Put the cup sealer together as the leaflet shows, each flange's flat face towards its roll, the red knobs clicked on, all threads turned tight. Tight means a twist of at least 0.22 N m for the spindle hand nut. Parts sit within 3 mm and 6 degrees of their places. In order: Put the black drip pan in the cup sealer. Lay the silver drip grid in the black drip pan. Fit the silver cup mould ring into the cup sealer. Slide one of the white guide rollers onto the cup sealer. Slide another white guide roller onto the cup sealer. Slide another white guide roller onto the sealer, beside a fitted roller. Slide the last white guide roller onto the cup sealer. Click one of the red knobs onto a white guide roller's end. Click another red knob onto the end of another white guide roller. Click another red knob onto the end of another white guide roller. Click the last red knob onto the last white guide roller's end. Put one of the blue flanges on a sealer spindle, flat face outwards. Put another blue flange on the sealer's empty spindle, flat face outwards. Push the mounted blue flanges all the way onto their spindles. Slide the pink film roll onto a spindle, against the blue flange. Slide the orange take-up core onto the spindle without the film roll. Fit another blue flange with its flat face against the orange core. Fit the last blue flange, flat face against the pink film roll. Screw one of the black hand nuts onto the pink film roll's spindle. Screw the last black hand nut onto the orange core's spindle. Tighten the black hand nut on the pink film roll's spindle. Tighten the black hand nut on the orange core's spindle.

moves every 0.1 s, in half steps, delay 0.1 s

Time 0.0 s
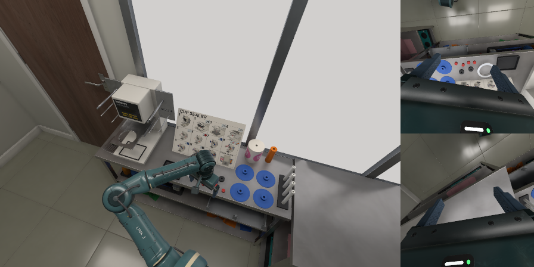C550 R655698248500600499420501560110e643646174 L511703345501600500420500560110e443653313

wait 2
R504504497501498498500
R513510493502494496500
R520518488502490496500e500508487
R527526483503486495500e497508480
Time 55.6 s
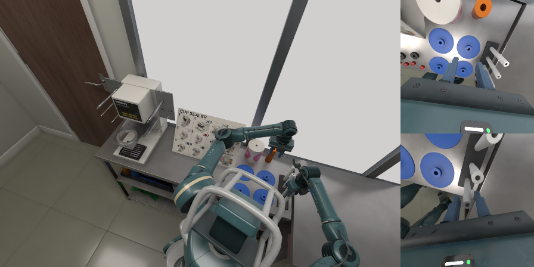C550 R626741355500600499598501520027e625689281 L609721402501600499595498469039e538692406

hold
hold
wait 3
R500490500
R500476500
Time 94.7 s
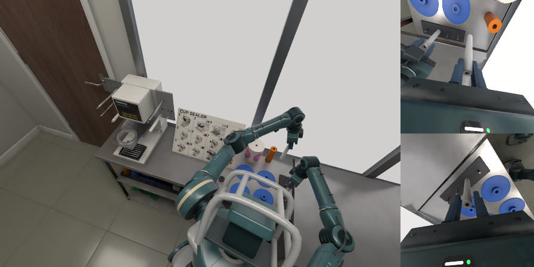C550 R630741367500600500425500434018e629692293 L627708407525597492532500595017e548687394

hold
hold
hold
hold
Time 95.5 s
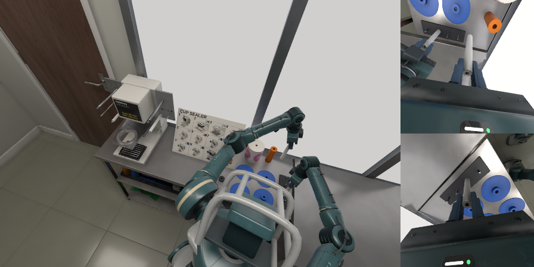C550 R630741367500600500425500434016e629692293 L627708407525597492532500595017e548687394

hold
hold
hold
hold
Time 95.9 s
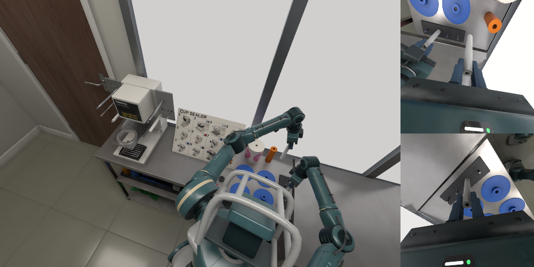C550 R630741367500600500425500434016e629692293 L627708407525597492532500595017e548687394

hold
hold
hold
hold
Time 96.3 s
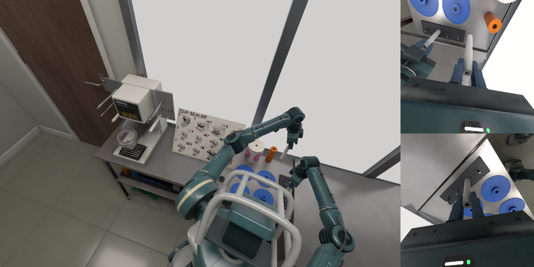C550 R630741367500600500425500434016e629692293 L627708407525597492532500595017e548687394

hold
hold
hold
hold
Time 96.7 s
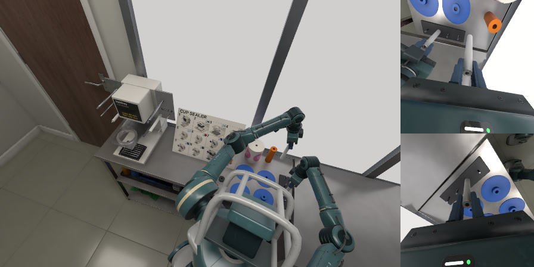C550 R630741367500600500425500434016e629692293 L627708407525597492532500595017e548687394

hold
hold
R500490500 L496496500503500499500
R500478500 L488490501506500497500
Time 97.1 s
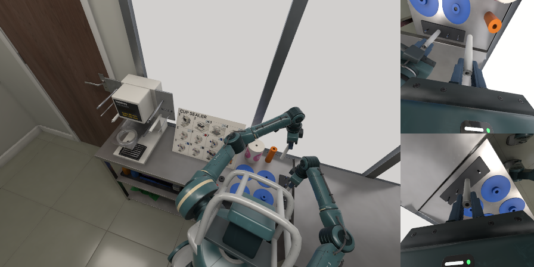C550 R630741367500600500425500434016e629692293 L627708407525597492532500595017e548687394

R500456500 L476482503511502492500
R500438500 L466476504516506488500
R503424499503500499500e499458502 L454468505522508485500
R506424497505500496500e503454495 L445460505527508483500
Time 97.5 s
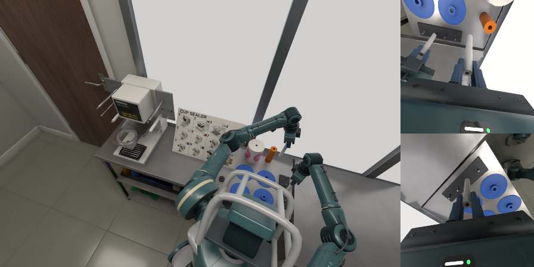C550 R630733367500600500425500434016e629688293 L623704407530596499533491594017e542689399

R517436493507500490500 L441454504530508482500
R525456491512500486500 L441452504531510480500
R538476489518500480500 L441454504531510480500
R546490486522500476500 L441452504531510480500
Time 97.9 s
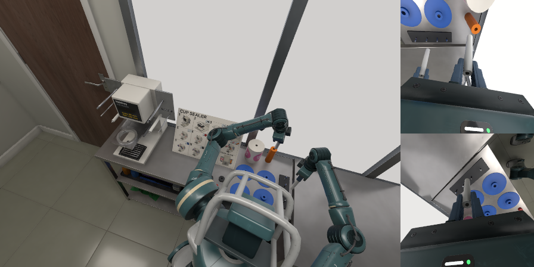C550 R633720366506600506425508434016e631680290 L610695408543589517536466587017e527690405

R550500484526500473500 L441452504531510480500
R552504483526498473500 L439450504531510480500
R552504483526498473500 L439450504531508480500
R552502483527500471500 L441450504531508480500
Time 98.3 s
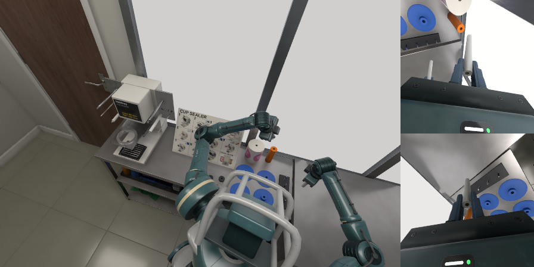C550 R643719363525594523430534438016e640682278 L598685409557575533535442573017e511691409

R552500483527500471500 L447456501527508483500
R552502483524500472500 L456462501524508485500
R552500483524500472500e519508444 L467472503517506489500
R548498483524500472500 L478482502511504492500
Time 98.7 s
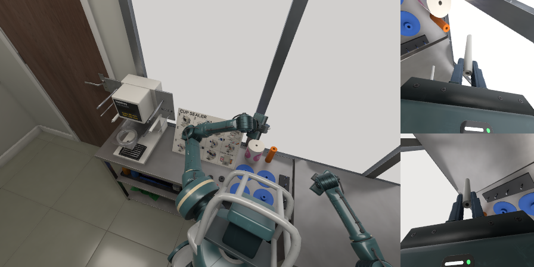C550 R656719359545579542441562448016e646685262 L585674410569557544529422556017e493691409

R543498484522500476500 L488490501506502497500
R536502488519500481500
R527500492515500485500
R517498493508500489500
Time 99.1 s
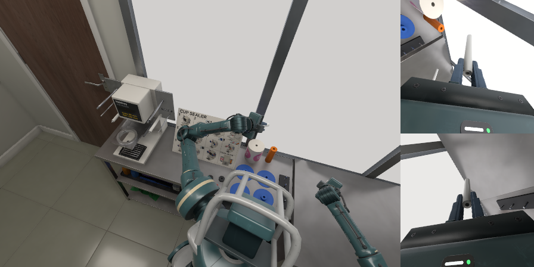C550 R664719356556564552452577458016e648688254 L583673410571554545528419552017e491690408

hold
R503500499
hold
hold
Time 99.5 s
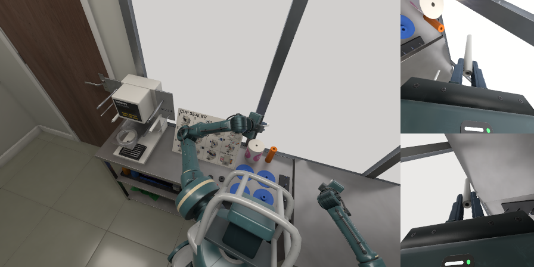C550 R666719355559559554456580460016e649689252 L583673410571554545528420553017e491690408

hold
hold
hold
B499500500
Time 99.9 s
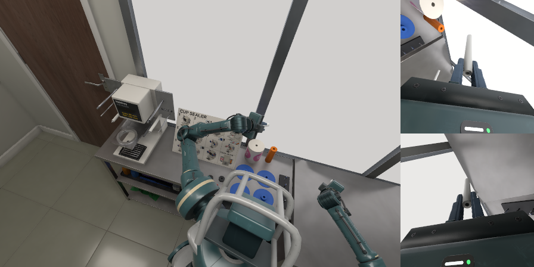C550 R666719355559559554456580460016e649689252 L583673410571554545528420553017e491690408

B496502502
B490506504
B483510507
B476514510
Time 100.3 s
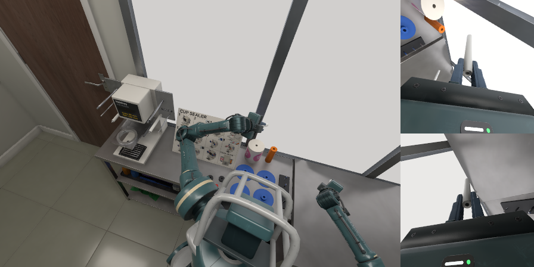C550 R664719356559560555456580460016e647689253 L581673410570554546528420553017e489690408

L496498500 B470517513
B464521516
B457524518
B452527520
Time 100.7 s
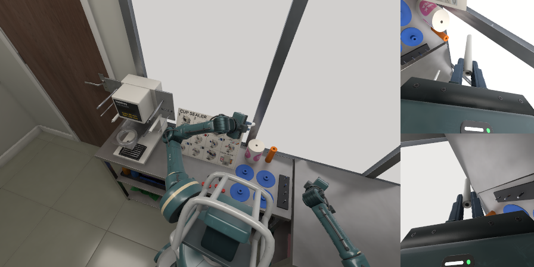C550 R647719359557560557457580459016e634689255 L562673410569554548526420554017e470690404

R498498499503500499500 B448529522
B445531524
B441533525
B439534526
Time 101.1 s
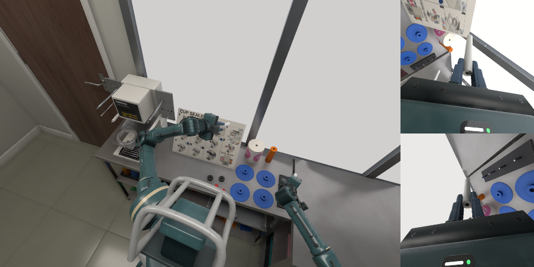C550 R617719363553559561460581457016e610689258 L528673408565554553522420555017e437690397

B437535526
B437536526
B437536527
B437535527
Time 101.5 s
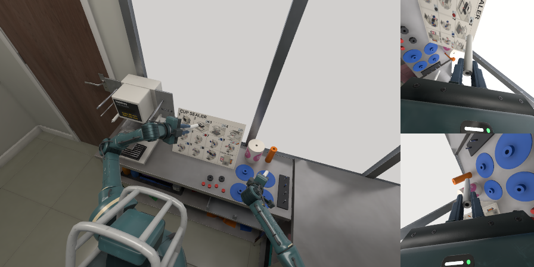C550 R580719364548559565464581454016e582689260 L488673403561554558518420557017e398690385

R498500499 B439534526
B441532525
R500500500 B445531523
B450528521
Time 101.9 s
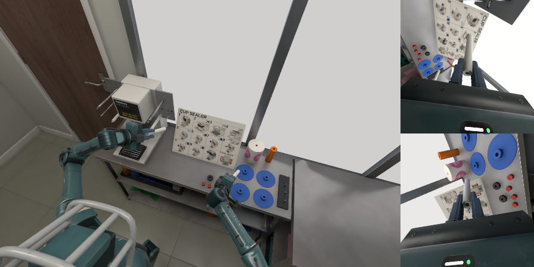C550 R543719364543559568467581451016e553689259 L448673395557554562513420558017e360690370

B454526519
B459523518
B465520515
B471517512
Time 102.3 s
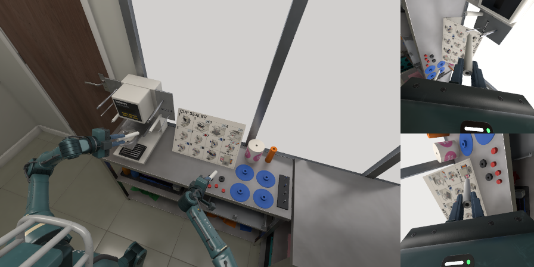C550 R515719361539559571470581449016e532689258 L419672387553554565510420559017e333690356

B478513509
B485509507
B492504504
B498502502
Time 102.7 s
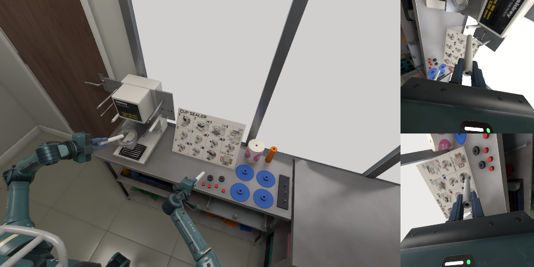C550 R501719359537559572472581448016e521689256 L404672382551554567508420559017e319690349

B500505502
B501511504
B500517507
B500521510
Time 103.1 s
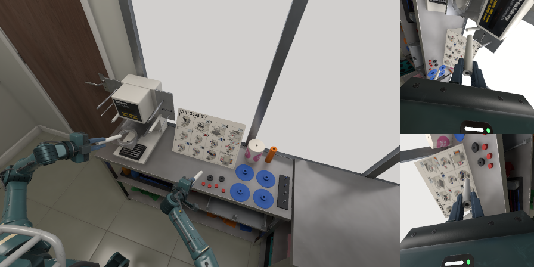C550 R498719361536559572472581448016e518689258 L401673383550554567508420559017e316690349

B499526511
L500500500 B500530513
B500533514
B500535516
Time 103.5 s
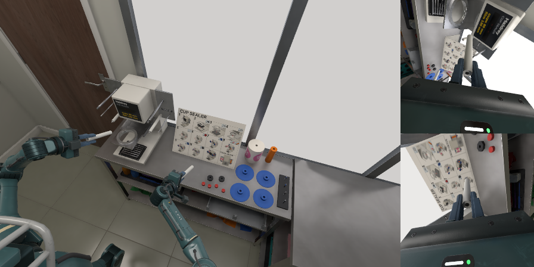C550 R485719369534559573474581447016e509689267 L388672388548554569506420559017e303690352

B500537516
B500537516
B500536516
B499535516
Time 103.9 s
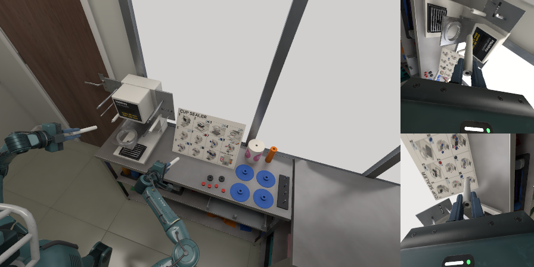C550 R466719382530559575476581446016e494689281 L367673396545554571503420559017e285690356

B500532514
B500530513
B500526511
B500521509
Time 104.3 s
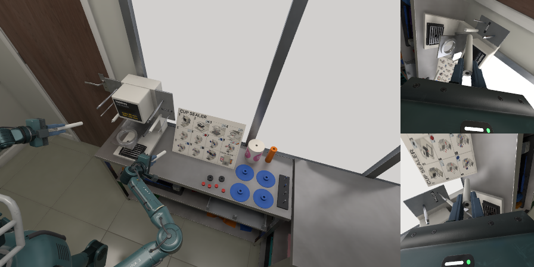C550 R446719393527559576479581445016e477689295 L347673403541554573500420560017e265690359

B500516507
B500511505
hold
hold
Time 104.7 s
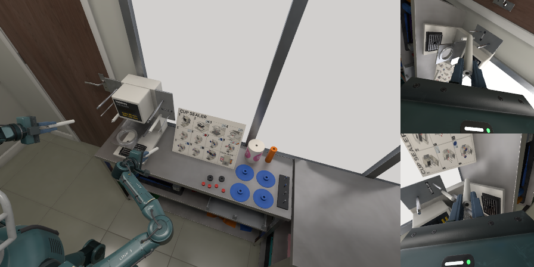C550 R438719397525559577480581445016e473689298 L339673405540554574499420560017e259690359

hold
hold
hold
hold
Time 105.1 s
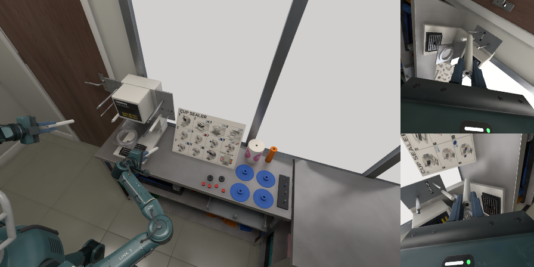C550 R438719397525559577480581445016e473689298 L339673405540554574499420559017e259690359

hold
hold
hold
hold
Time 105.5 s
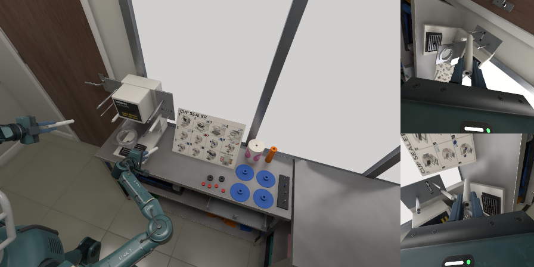C550 R438719397525559577480581445016e473689299 L339673405540554574499420559017e259690359

hold
hold
hold
hold
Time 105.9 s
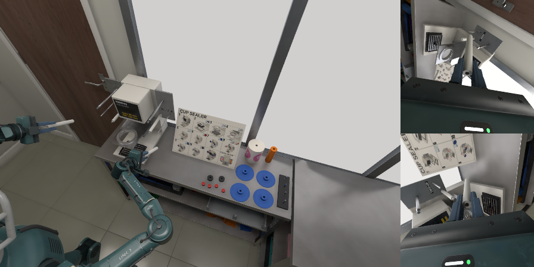C550 R438719397525559577480581445016e472689299 L339673405540554574499420559017e259690359

hold
hold
hold
hold
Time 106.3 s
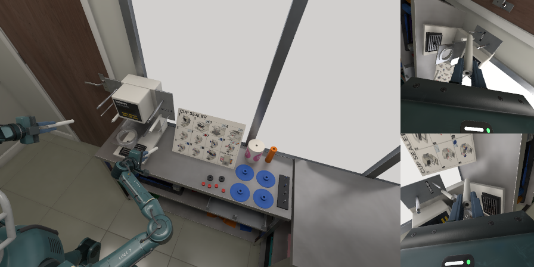C550 R438719397525559577480581445016e472689299 L339673405540554574499420559017e259690359

hold
hold
hold
hold
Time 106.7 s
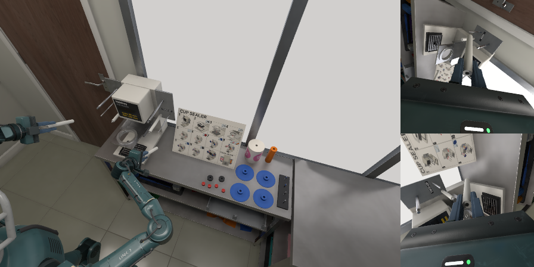C550 R438719397525559577480581445016e472689299 L339673405540554574499420559017e259690359

hold
R500498500503500499500 L503506504503500499500
R501498503508500498500 L504516509507502499500
R501498503514500496500 L509532521514504499500
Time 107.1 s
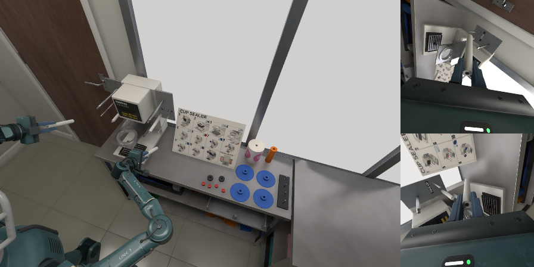C550 R438719397525558577480581445016e473689299 L339673405540554574499419559017e259691359

R502496505520500493500 L512546532521506500500
R503494506528500490500 L518562542528506499500
R502492508533500488500 L522574548533508497500
R502490508536500488500 L524582552538508498500
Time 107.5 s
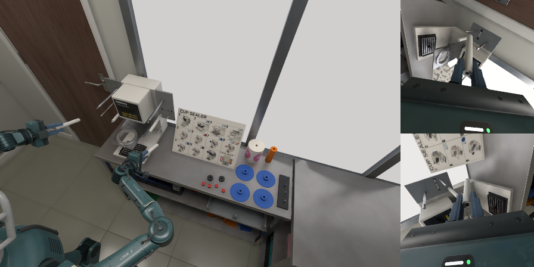C550 R438718398528545585484589457016e473693297 L341682412543542580500412547017e254696355

R501490507536500488500 L523582551538508498500
R502490505536500488500 L525584550538510498500
R502490505533500488500 L525580547536510497500
R501492503528500490500 L521568541531508496500
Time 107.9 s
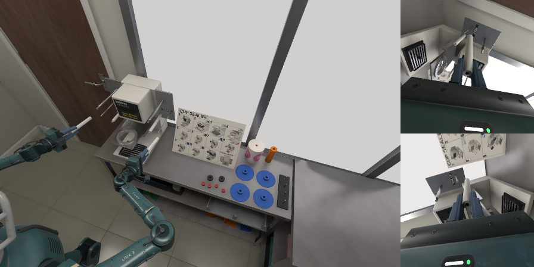C550 R438716400531519593493598482016e474700296 L346700423549519585501402521017e251705350

R499494502523500492500 L516558534526506498500
R501494503514500494500 L510538524519504499500
R501496503508500498500e499500502 L506524514512502499500
R500498500
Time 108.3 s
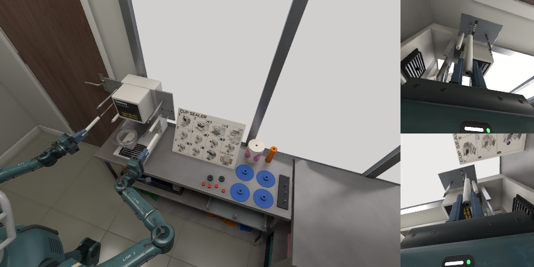C550 R438715400531502595499600498016e473705295 L350712430553502584500400503017e255717349

L501502503
hold
L500500500
hold
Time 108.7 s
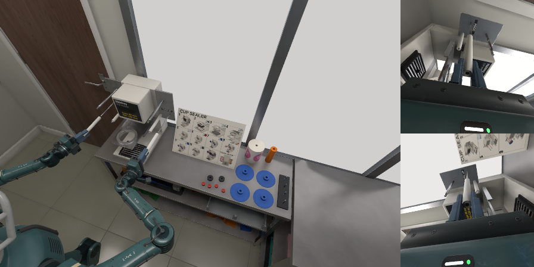C550 R438715400531501595499600500016e473704295 L351714431554500584500400500017e255719349

hold
hold
hold
hold
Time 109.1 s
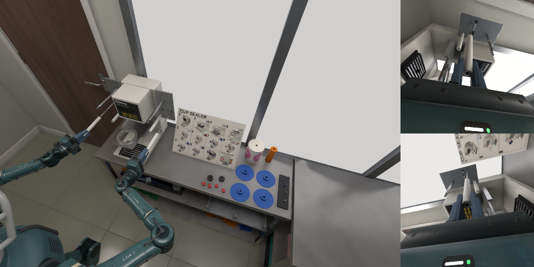C550 R438715400531501595499600500016e473704295 L350714431554500584500400500017e255719349

hold
hold
hold
hold
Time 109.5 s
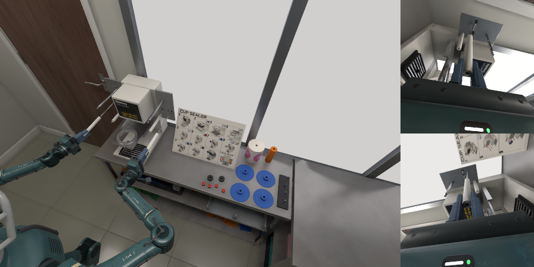C550 R438715400531501595499600500016e473704295 L350714431554500584500400500017e255719349

hold
hold
hold
hold
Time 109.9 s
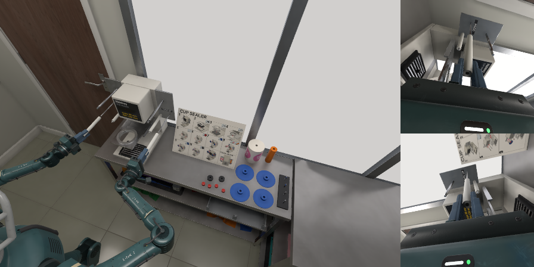C550 R438715400531501595499600500016e473704295 L350714431554500584500400500017e255719349

hold
hold
R501500503 L501500503
R502500505 L502500505
